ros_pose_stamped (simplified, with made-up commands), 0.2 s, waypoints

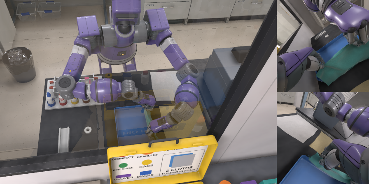R 433 48 97, 0 1 -100, 11 99 1, 0, tips 18 45 121, 22 58 126, 7 50 123, -10 44 55. L 588 51 95, 0 1 -100, 11 99 1, 0, tips 15 -60 120, 22 -71 125, 4 -71 124, -13 -69 121. Base. Camera 1167 -252 1169, -61 20 -76, 26 96 5
right_pose: {position: {x: 0.4329, y: 0.0479, z: 0.0969}, orientation: {x: -0.056, y: -0.998, z: -0.003, w: 0.001}}
right_gripper: {position: 0.0000}
right_thumb: {thumb_x: 0.0183, thumb_y: 0.0446, thumb_z: 0.1214}
right_index: {index_x: 0.0223, index_y: 0.0575, index_z: 0.1258}
right_middle: {middle_x: 0.0066, middle_y: 0.0499, middle_z: 0.1226}
right_ring: {ring_x: -0.0100, ring_y: 0.0436, ring_z: 0.0555}
left_pose: {position: {x: 0.5882, y: 0.0508, z: 0.0952}, orientation: {x: -0.057, y: -0.998, z: -0.003, w: 0.001}}
left_gripper: {position: 0.0000}
left_thumb: {thumb_x: 0.0149, thumb_y: -0.0598, thumb_z: 0.1199}
left_index: {index_x: 0.0215, index_y: -0.0709, index_z: 0.1255}
left_middle: {middle_x: 0.0043, middle_y: -0.0712, middle_z: 0.1237}
left_ring: {ring_x: -0.0126, ring_y: -0.0691, ring_z: 0.1213}
base: {forward: 0.0000, left: 0.0000, turn_left: 0.000}

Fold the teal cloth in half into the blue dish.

right_pose: {position: {x: 0.4315, y: 0.0349, z: 0.0879}, orientation: {x: -0.055, y: -0.998, z: -0.003, w: 0.001}}
right_thumb: {thumb_x: 0.0180, thumb_y: 0.0635, thumb_z: 0.1122}
right_index: {index_x: 0.0201, index_y: 0.0411, index_z: 0.1188}
right_middle: {middle_x: 0.0049, middle_y: 0.0429, middle_z: 0.1184}
right_ring: {ring_x: -0.0100, ring_y: 0.0436, ring_z: 0.0554}
left_pose: {position: {x: 0.5867, y: 0.0376, z: 0.0864}, orientation: {x: -0.057, y: -0.998, z: -0.003, w: 0.000}}
left_thumb: {thumb_x: 0.0181, thumb_y: -0.0746, thumb_z: 0.1119}
left_index: {index_x: 0.0204, index_y: -0.0547, index_z: 0.1213}
left_middle: {middle_x: 0.0044, middle_y: -0.0701, middle_z: 0.1234}
left_ring: {ring_x: -0.0126, ring_y: -0.0690, ring_z: 0.1213}
